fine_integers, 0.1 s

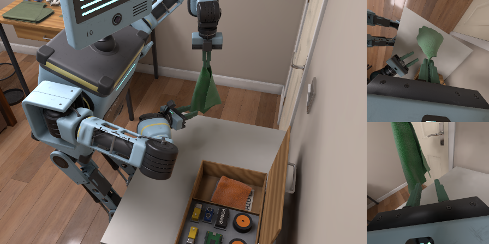R 363 114 184, 55 80 -23, 83 -56 0, 34. L 397 209 356, 1 -5 -100, 96 27 0, 2. Base. Camera 642 -878 1096, -22 69 -69, 96 29 -2
36251,11367,18406,-18462,-9777,-14703,3398,39668,20862,35595,18768,24655,-545,191,0,0,0

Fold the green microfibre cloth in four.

36938,12535,17991,-18442,-9805,-14671,3398,39662,20851,35606,18757,24662,-547,47,0,5,0
